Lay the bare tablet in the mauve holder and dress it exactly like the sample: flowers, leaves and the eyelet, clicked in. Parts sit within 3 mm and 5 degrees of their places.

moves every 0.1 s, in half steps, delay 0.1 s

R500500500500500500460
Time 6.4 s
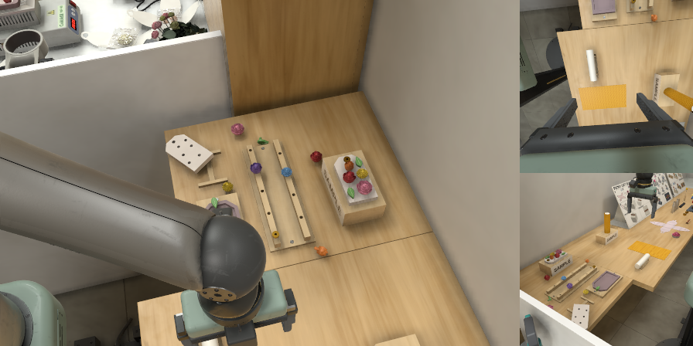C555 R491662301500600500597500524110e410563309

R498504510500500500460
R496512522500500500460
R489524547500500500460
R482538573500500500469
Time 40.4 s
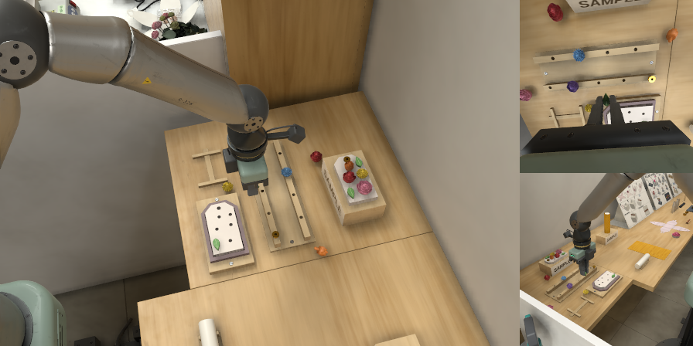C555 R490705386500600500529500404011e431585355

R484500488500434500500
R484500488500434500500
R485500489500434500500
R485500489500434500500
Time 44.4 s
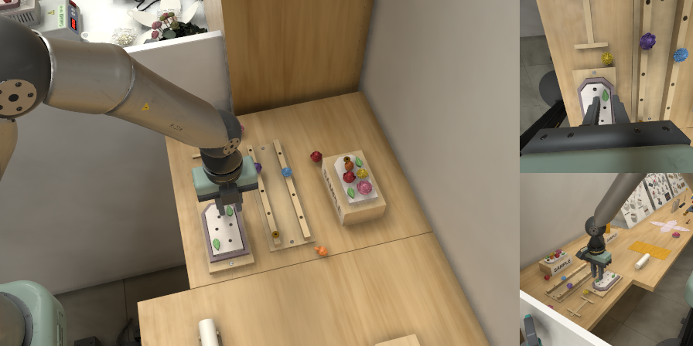C555 R480710377500600499597500525022e435580340

R570486459500484500500
R575496458501482501500
R566500463501484501500
R549500470500490500500
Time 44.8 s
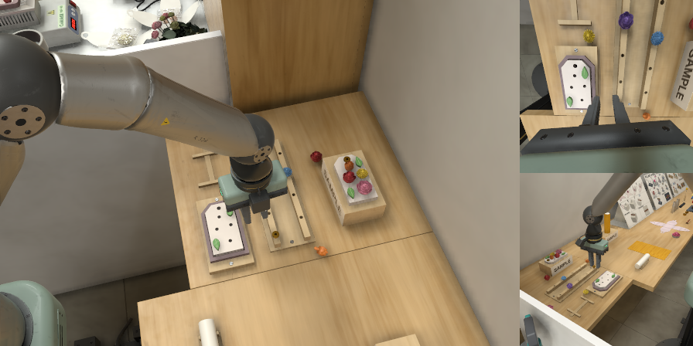C555 R495705369500600500593500536022e441582334

R528500483
R513498494500498497500e509502489
R504500499e503500492
R500502497500500500500
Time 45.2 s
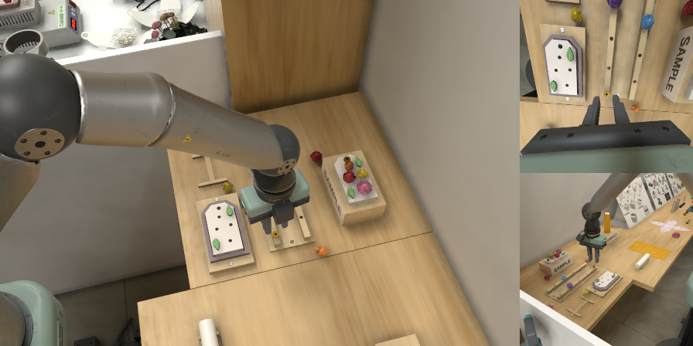C555 R502705364500600500591500541022e445584330

hold
hold
R499510501
R500520503
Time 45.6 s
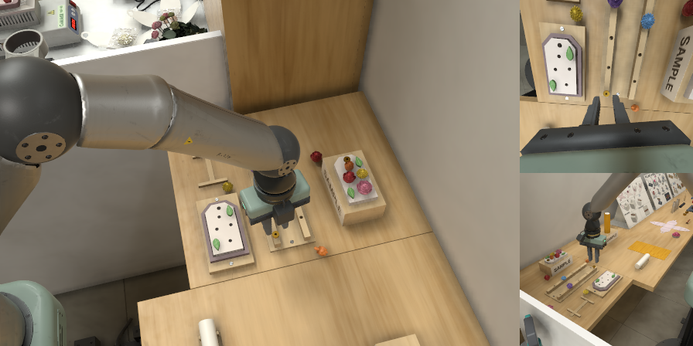C555 R502705364500600500591500541022e445584330

R500524503
R500522500
R499522499
R500520500
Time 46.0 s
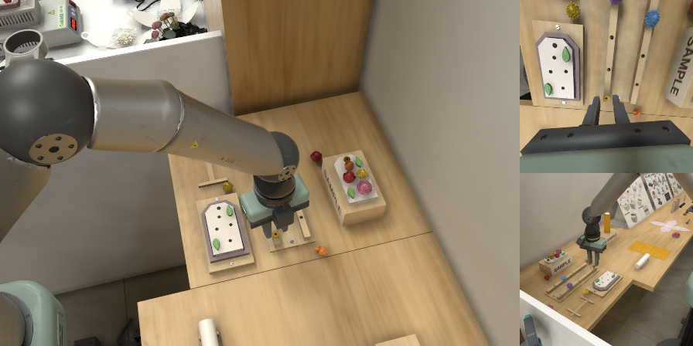C555 R502710364500600500591500541022e447587331

hold
R500502500
R500500500500500500478
hold
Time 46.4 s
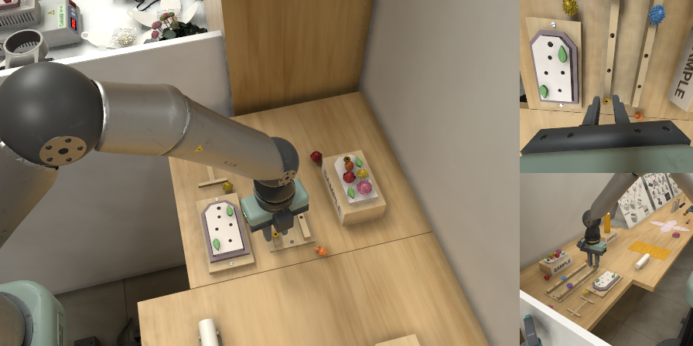C555 R502712364500600500591500541022e449588332

hold
hold
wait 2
R500488497
R497474500500498500500
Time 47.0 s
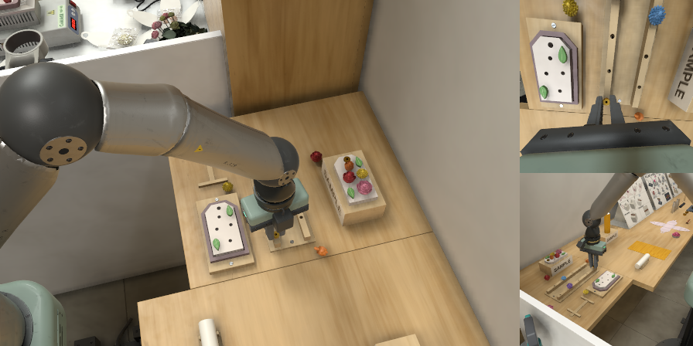C555 R502712365500600500591500541012e449588332

R481466509500490500500
R462470520500478500500
R443480532500460500500
R428492540500446500500
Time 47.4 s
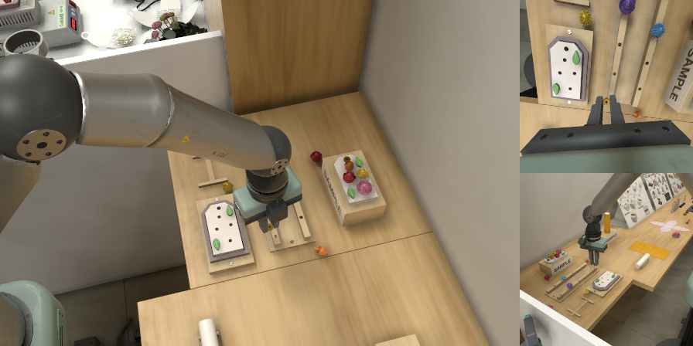C555 R498706367500600500587500548012e444583331

R422498545500440500500
R422500545500442500500
R433508536499452501500
R450514528500464500500
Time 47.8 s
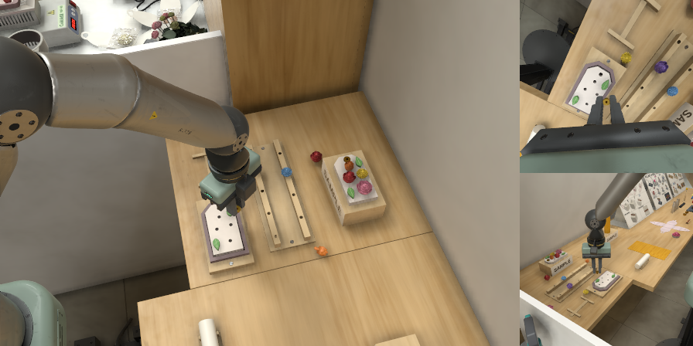C555 R481705376500600500559500581012e438579332

R469520517501480501500
R485520508
R497514503
hold
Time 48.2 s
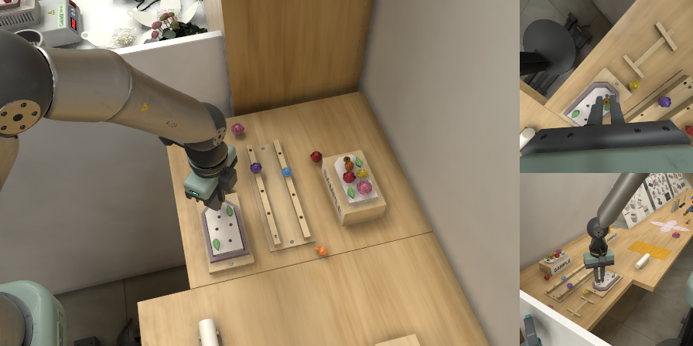C555 R473709380500600500544500590012e438580335

R500500500
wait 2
R500502500
R499504501499500499500
R499506501
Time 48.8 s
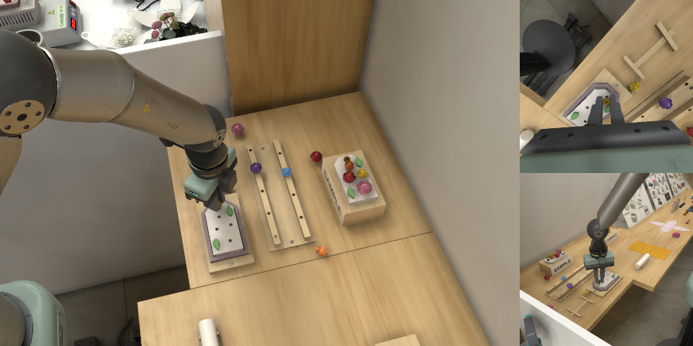C555 R473710380500600500544500590012e438580335

R500508500
R501510499
R500510500
R500510500
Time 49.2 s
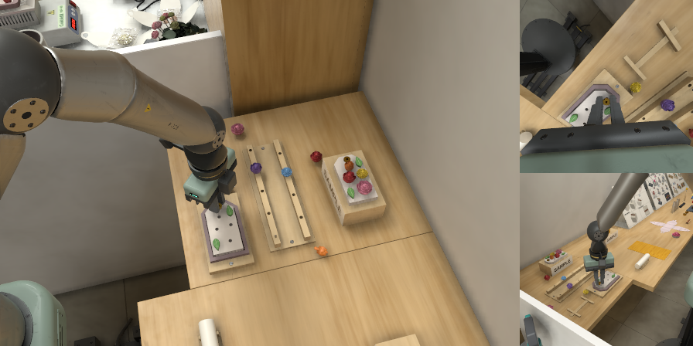C555 R473711380500600500544500590012e439581336

R500512500
R500510500
hold
hold
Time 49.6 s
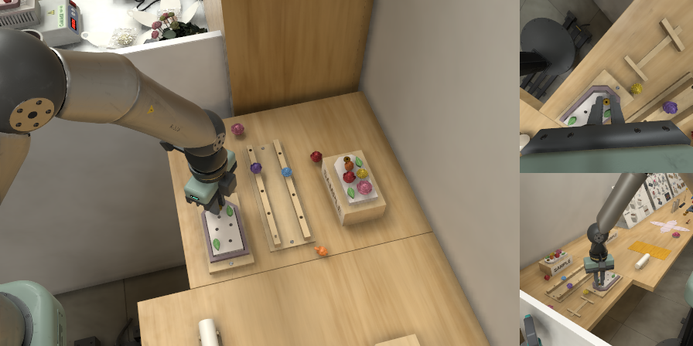C555 R473713380500600500544500590012e439582337

R500504500501500501514
R500504500501500501507
R500502500500500500500
hold
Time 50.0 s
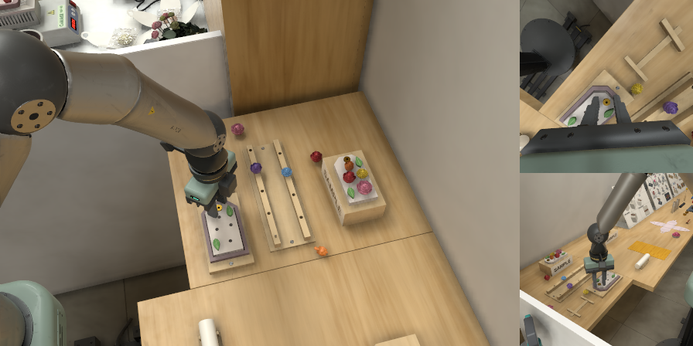C555 R473713380500600500544500590021e440582337

hold
hold
hold
R501488499
R506474498500500500508
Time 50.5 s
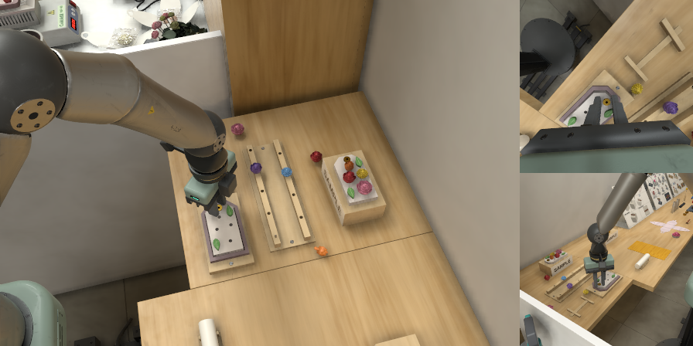C555 R473713380500600500544500590019e440582337

R522464491501498501500
R544464483501496504500
R567478470502494509500
R587492463503492513500
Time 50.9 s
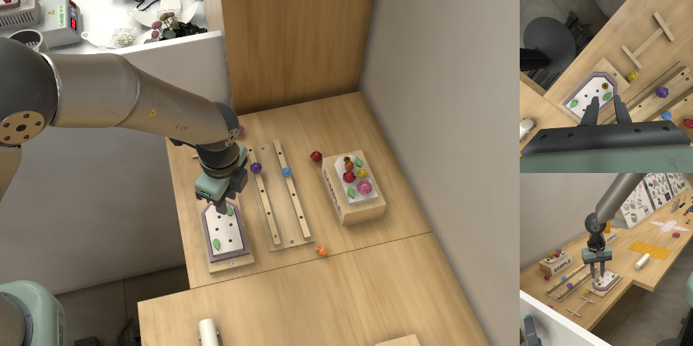C555 R480706377498600500542500591027e439580332

R599498458505490514500
R600500456505490512500
R599500458505492512500
R599500458505492512500
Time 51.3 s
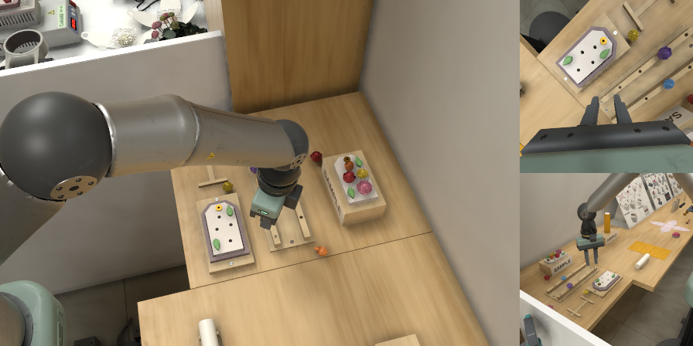C555 R502705368488599503535501594027e452589323

R599502458505492512500
R592506461506492510500
R570516470505492509500
R545526479502494506500
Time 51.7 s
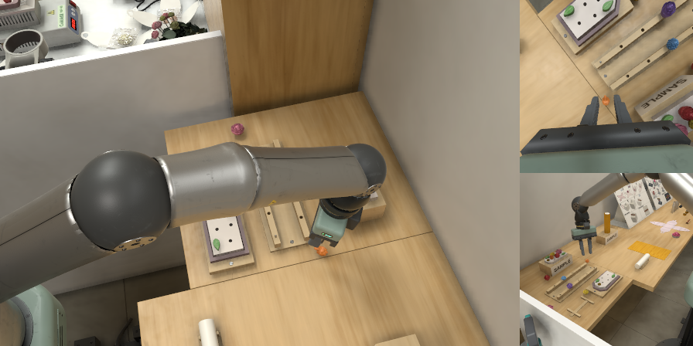C555 R523706359478597506529500596027e465604317

R522530491
R506528498
R497516500
hold
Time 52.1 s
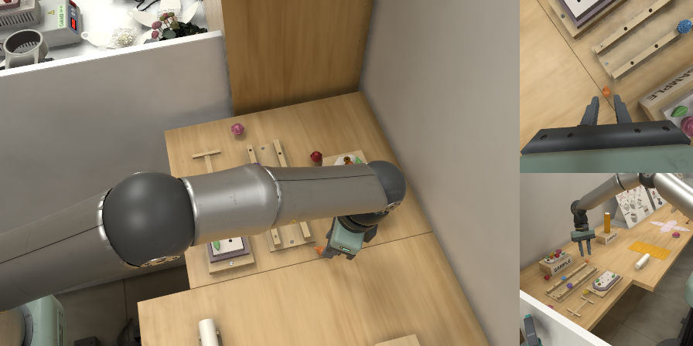C555 R527712357476597507527500596027e470612317

hold
R497510503501498499500
R496520504501496499500
R494524502
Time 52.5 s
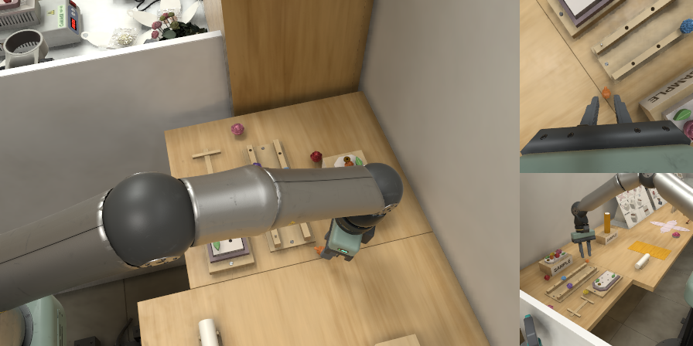C555 R526714358477597507526499596027e470612316

R494522502
R494520502
R496518501
hold
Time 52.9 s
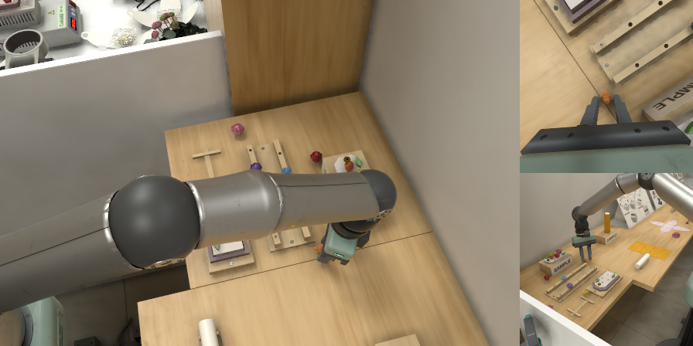C555 R525718358477597507526499597027e471614317

R499502501
R499500501501500499482
hold
hold
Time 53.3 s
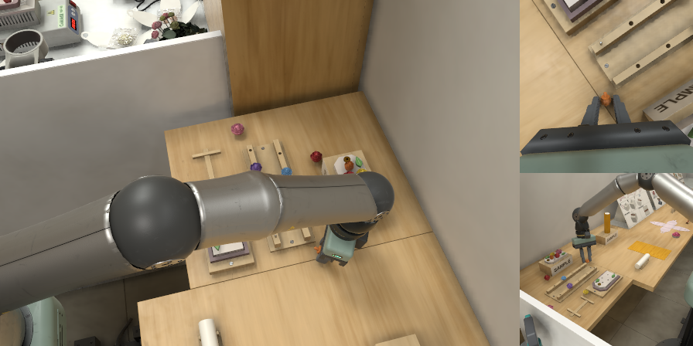C555 R525719358477597507526499597018e471614317

hold
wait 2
R501486499
R500472500
R497456497
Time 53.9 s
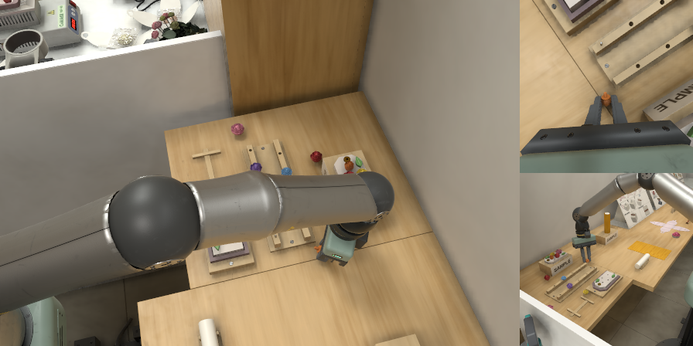C555 R525718358477597507526499597017e470614316

R495448494499500499500
R491452487490508485500
R486464481482516471500
R481478479478520458500
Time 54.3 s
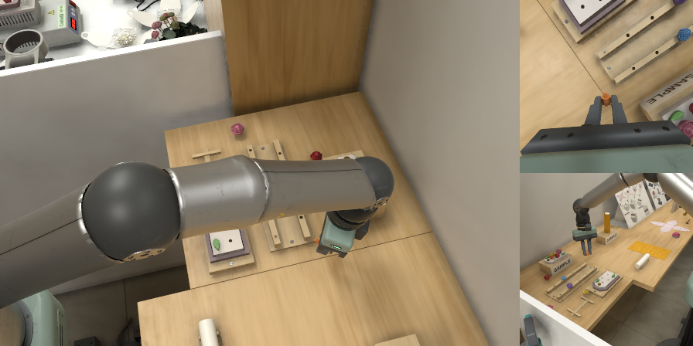C555 R524708356482598505528500596017e465604316

R480494475475524450500
R480504475476524449500
R483510478480522451500
R487522482489516467500
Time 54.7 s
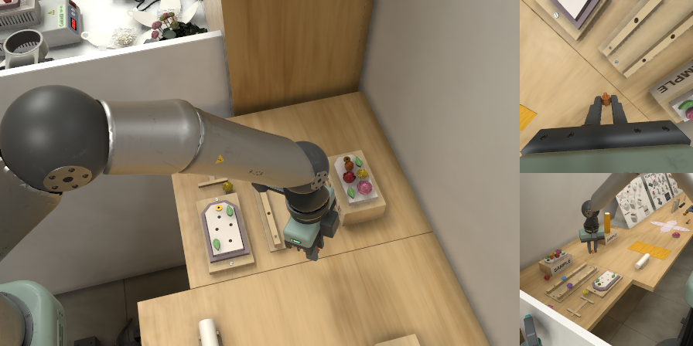C555 R520706351517598488545503589017e450588327

R489534488495506486500
R495538491498502494500
R497532497
R500520500
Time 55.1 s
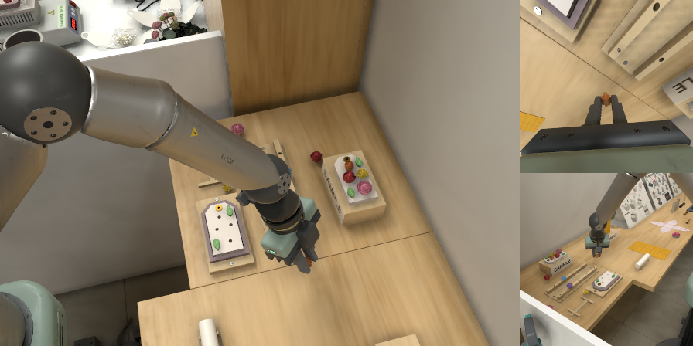C555 R517712348532593481552500586017e445587339

hold
hold
hold
R500502500
R500506500
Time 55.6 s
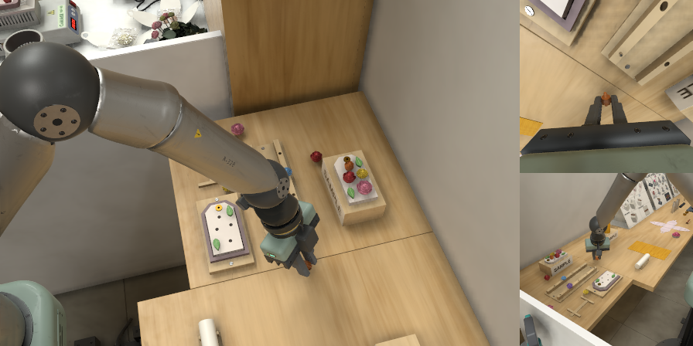C555 R517715348532593481552500586017e446589340

R500510500503500500500
R500510500
R500510500500500500500
R501510501
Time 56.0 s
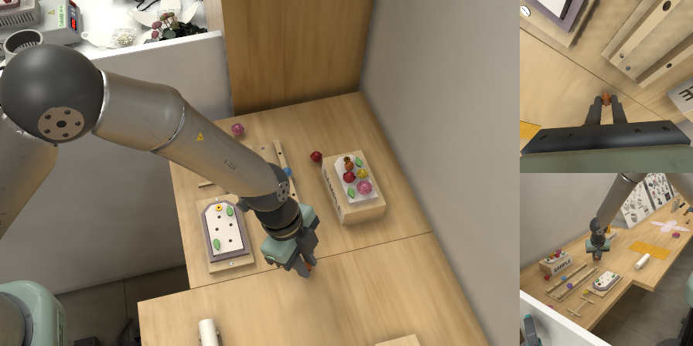C555 R517716348532593482552499586017e447590340

R501508501
R500508500
R500508500
hold
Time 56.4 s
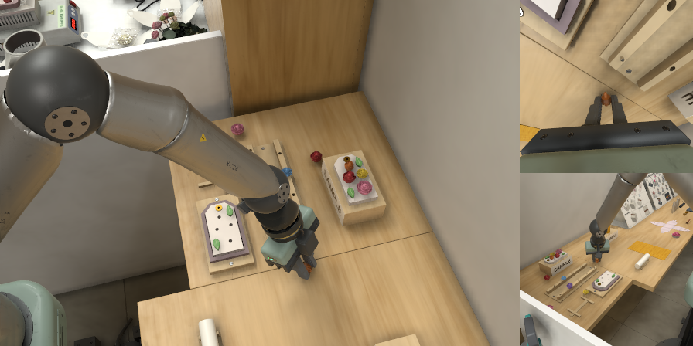C555 R517718348532593482552499586017e448591341

hold
R500500500500500500515
R500500500500500500507
hold
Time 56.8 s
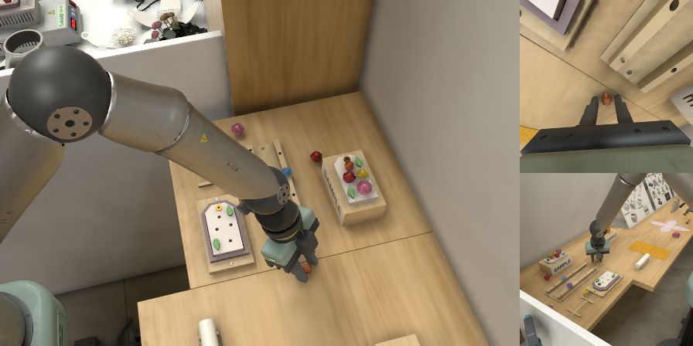C555 R517719348532593482552499586032e448591342

hold
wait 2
R500484500
R500466500500500500503
R501450499
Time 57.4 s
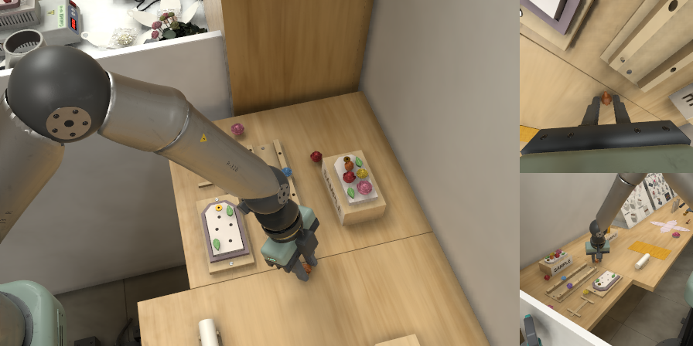C555 R517718348532593482552499586024e447590341

R504442496502500506500
R507456493513500526500e519488422
R510476494526500547500e548514401
R512490495535498560500
